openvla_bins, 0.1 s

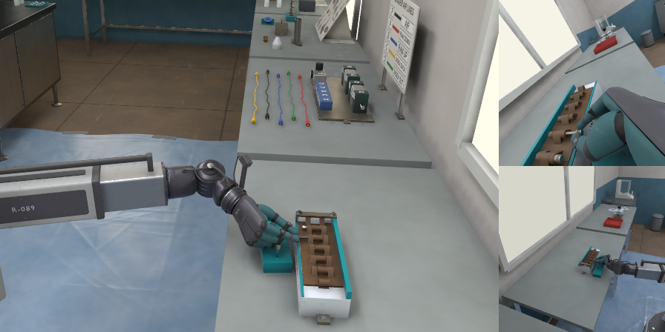R 94 146 1165, 91 38 16, -5 48 -88, 0, tips 15 40 122, 16 62 122, 7 33 71, -8 29 66, -18 30 59. Base. Camera 1583, 4 -90 -44

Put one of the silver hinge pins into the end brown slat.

127 129 128 128 128 128 0 128 128 128 128 128 128 128 128 128 128 128 128 128 128 128 128 128 128
